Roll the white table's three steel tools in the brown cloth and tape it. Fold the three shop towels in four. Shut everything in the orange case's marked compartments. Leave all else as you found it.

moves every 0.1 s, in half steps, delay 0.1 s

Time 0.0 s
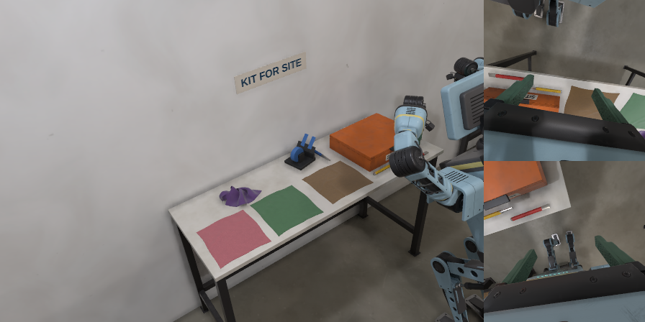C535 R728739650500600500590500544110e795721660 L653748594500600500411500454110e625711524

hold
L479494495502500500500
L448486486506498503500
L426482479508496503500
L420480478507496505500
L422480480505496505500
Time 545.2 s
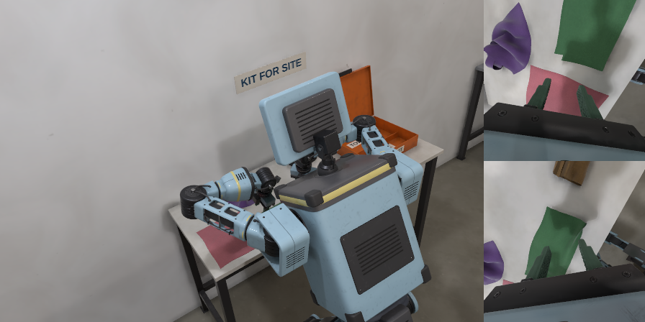C535 R538780583503599510592501460052e606722607 L485781558485596522552527419050e430717503

R478494499494468497500 L461480514489500494500
R476496496496468499500 L464482513489500494500
R478498497496468499500 L464482511491500495500
R478498497496466499500 L464484509491500495503
R478498497496468501500e484494498 L462486508491500495500
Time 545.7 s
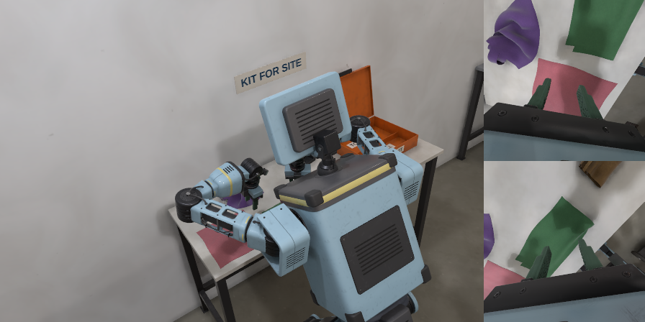C535 R532779582503600507599498489052e601723607 L475776561491599513553516417052e427716498

R476498496498468502500 L464486509493500495500
R476496498498466500500 L464488509493500495500
R478496499496466499500 L465488507492500497500
R478498497496468501500 L469490505492498497500
R478498497496468501500 L473490506492498497500
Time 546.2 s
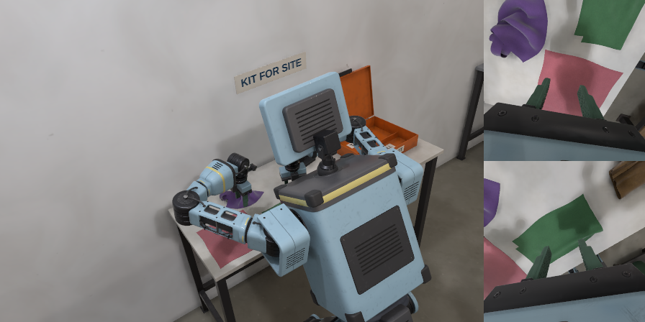C535 R526778582502600504598498520052e597722606 L465772563496600506553508416053e426715496

R476498496496468499500 L473490506492500497500
R478496497498468500500 L475492506494500497500
R480498497498470500500 L479494505496500497500
R484498498498474502500 L488496502496500497500e500490498
R488498498498482502500 L490496502e502490500
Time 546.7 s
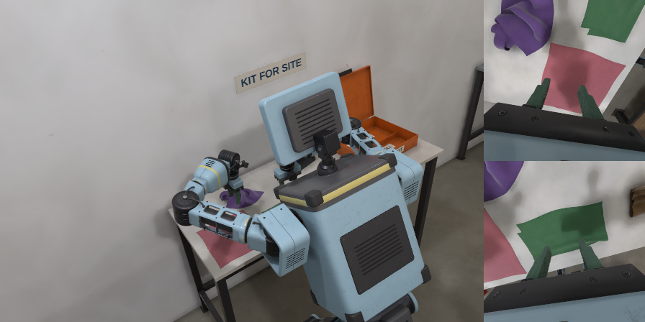C535 R520777581501600501588498547052e592723605 L459770564499600501554501416053e426715495

R492498499498490500500 L492496501498500500500e500500500
L496498501e500500500
R498500502500498500500
hold
hold
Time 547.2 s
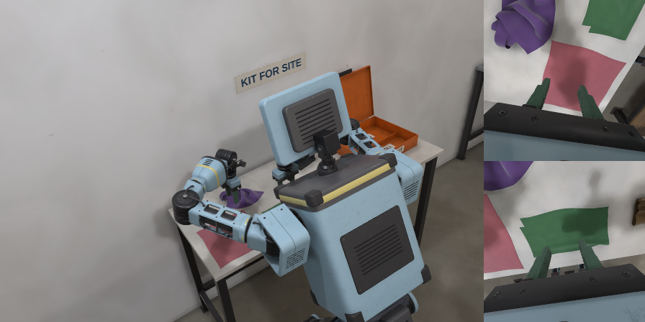C535 R518777580501600500584499554052e591723605 L457769565499600500554500416053e426714495

R503526494500502500500
R505552491500504500496
R508564489500506500500
R507562491
R508562489500504500500
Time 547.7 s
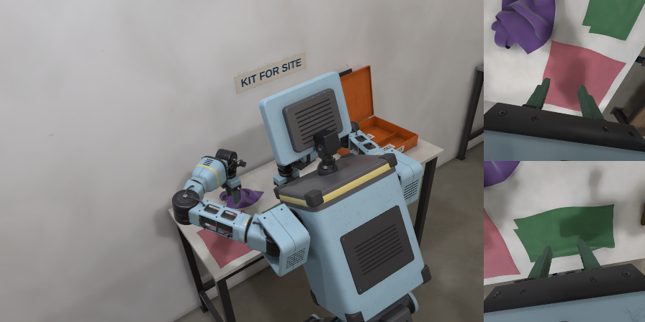C535 R519786579501600501586499552048e591728605 L457770565499600500554500416053e426714495

R508560489500504500500
R505546493
R503530496
R500520498
R500520498e498504500
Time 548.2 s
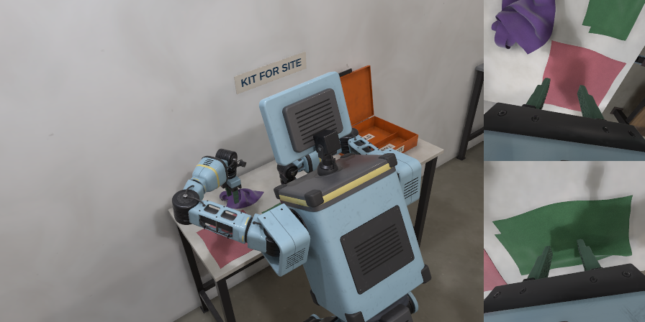C535 R521800577501600501587499550048e592736605 L457770565499600500554500416053e426714495

R500518498
R500514500
R500508500
hold
R500500500500502500497
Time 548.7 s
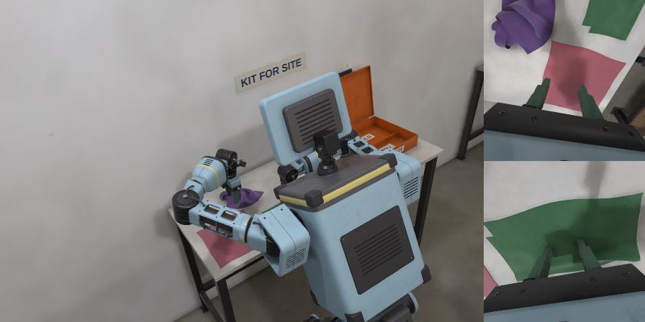C535 R521803577501600501587499550048e591737605 L457770565499600500554500416053e426714495

hold
R500500500500500500500
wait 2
R500502500
R500504500
R500508500
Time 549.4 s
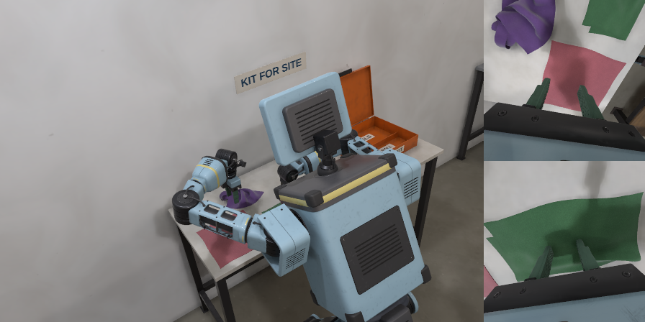C535 R521804577501600501587499549045e591737605 L457770565499600500554500416053e426714495

R500508500
R500510500
hold
R500508500
hold
R500506500500500500496
hold
R502508500
